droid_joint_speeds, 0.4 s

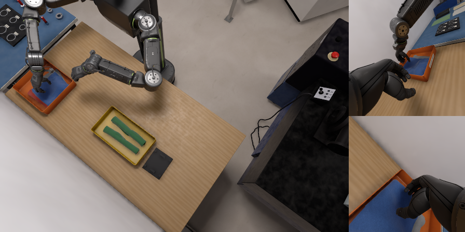R joints 106 24 -117 76 82 -51 54, 660 -113 926, -6 0 -100, 99 8 -6, 43, tips 12 12 105, 18 67 105, 3 68 105, -11 68 103, -23 69 92. L joints 79 47 -69 119 73 -60 35, 488 44 1001, 2 -24 -97, -74 65 -18, 25, tips 13 -21 104, 17 -58 105, 3 -58 105, -10 -58 102, -23 -60 91. Torso joints 653. Base. Camera 622 803 2095, -22 -17 -96, -60 80 0

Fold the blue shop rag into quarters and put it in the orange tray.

[-0.25, -0.25, 0.10, -0.65, 0.12, 0.01, -0.27, 0.45, 0.000, 0.000, 0.000, 0.000, 0.000, 0.000, 0.000, 0.000, 0.000, 0.000, 0.000, 0.000, 0.000, 0.000, 0.000, 0.00, 0.00, 0.00, 0.00, 0.00, 0.00, 0.00, 0.69, 0.000, 0.000, 0.000, 0.000, 0.000, 0.000, 0.000, 0.000, 0.000, 0.000, 0.000, 0.000, 0.000, 0.000, 0.000, 0.000, 0.000, 0.000, 0.000]
